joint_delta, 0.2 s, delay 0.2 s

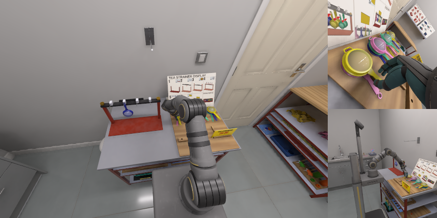R joints 1 50 11 86 126 -62 -51, 532 -49 857, 0 0 -100, 3 -100 0, 21, tips 13 23 104, 18 56 105, 4 57 105. Torso joints 582. Base. Head -8 47. Camera 19 148 1554, 67 -9 -73, -14 -99 0

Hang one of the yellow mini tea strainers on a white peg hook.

R498514497497493510509501t500500500i500499500m500498500 B500500500
